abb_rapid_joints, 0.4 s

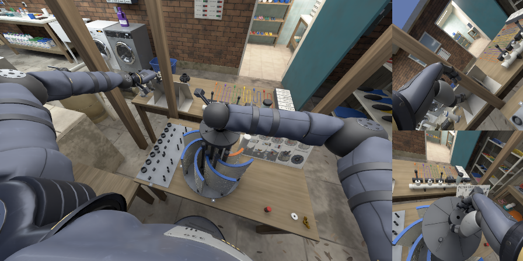R joints 84 9 -92 106 43 -104 134, 517 42 1158, 22 22 -95, 80 -60 5, 36, tips 14 21 124, 21 71 126, 4 74 126, -13 66 122, -28 68 109. L joints 102 61 -129 73 135 0 -43, 711 463 1154, 50 9 -86, -84 29 -46, 34, tips 15 -22 124, 23 -71 125, 6 -71 126, -10 -40 66, -22 -39 60. Torso joints 879. Base. Head 18 51. Camera 123 24 1584, 60 19 -78, 31 -95 0
T_ROB_R: MoveAbsJ [83.8,9.5,-91.8,105.7,42.7,-104.1,134.0], vmax, fine, tool0;
T_ROB_R: g_MoveTo 36.0;
T_ROB_R: Set_thumb [14.5,21.3,124.1];
T_ROB_R: Set_index [20.7,71.1,125.5];
T_ROB_R: Set_middle [3.7,73.5,126.0];
T_ROB_R: Set_ring [-12.7,65.6,122.2];
T_ROB_R: Set_little [-27.9,67.8,109.4];
T_ROB_L: MoveAbsJ [102.2,60.5,-129.0,72.7,134.5,0.3,-42.8], vmax, fine, tool0;
T_ROB_L: g_MoveTo 34.3;
T_ROB_L: Set_thumb [15.0,-21.8,124.0];
T_ROB_L: Set_index [23.2,-71.0,125.1];
T_ROB_L: Set_middle [6.1,-71.2,125.5];
T_ROB_L: Set_ring [-10.1,-40.0,65.8];
T_ROB_L: Set_little [-21.6,-38.6,59.6];
Set_torso [878.7];
Set_base [0.0,0.0,0.0];
Set_head [18.0,50.9];

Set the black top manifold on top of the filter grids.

T_ROB_R: MoveAbsJ [80.5,8.4,-94.8,103.6,39.7,-103.3,134.6], vmax, fine, tool0;
T_ROB_R: g_MoveTo 21.3;
T_ROB_R: Set_thumb [16.1,58.4,111.0];
T_ROB_R: Set_index [19.9,48.1,118.4];
T_ROB_R: Set_middle [4.7,56.6,119.1];
T_ROB_R: Set_ring [-11.9,63.7,121.5];
T_ROB_R: Set_little [-27.8,67.6,109.4];
T_ROB_L: MoveAbsJ [102.4,60.6,-129.3,72.9,134.6,0.4,-42.7], vmax, fine, tool0;
T_ROB_L: Set_thumb [14.9,-21.7,123.9];
T_ROB_L: Set_index [23.2,-71.4,124.9];
T_ROB_L: Set_middle [6.2,-70.6,125.5];
T_ROB_L: Set_ring [-10.2,-39.9,65.7];
T_ROB_L: Set_little [-21.1,-38.6,59.3];
